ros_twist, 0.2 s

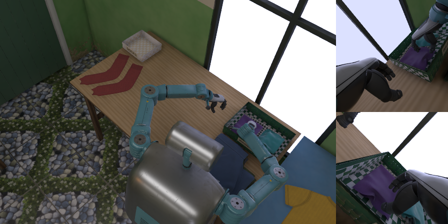R 656 -86 44, 11 0 -99, 99 -6 11, 44, tips 16 17 124, 21 76 126, 4 76 125. L 651 122 108, 1 -16 -99, -88 46 -9, 40, tips 15 -19 124, 21 -74 125, 4 -75 125. Base. Camera -381 -228 1538, 48 33 -82, 60 -80 3

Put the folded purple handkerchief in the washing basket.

right_twist: {linear: {x: 0.003, y: 0.000, z: -0.002}, angular: {x: 0.00, y: 0.00, z: 0.00}}
right_gripper: {position: 0.043}
right_thumb: {thumb_x: 0.000, thumb_y: 0.000, thumb_z: 0.000}
right_index: {index_x: 0.000, index_y: 0.000, index_z: 0.000}
right_middle: {middle_x: 0.000, middle_y: 0.000, middle_z: 0.000}
left_twist: {linear: {x: 0.000, y: 0.000, z: 0.000}, angular: {x: 0.00, y: 0.00, z: 0.00}}
left_gripper: {position: 0.040}
left_thumb: {thumb_x: 0.000, thumb_y: 0.000, thumb_z: 0.000}
left_index: {index_x: 0.000, index_y: 0.000, index_z: 0.000}
left_middle: {middle_x: 0.000, middle_y: 0.000, middle_z: 0.000}
cmd_vel: {linear: {x: 0.000, y: 0.000}, angular: {z: 0.00}}
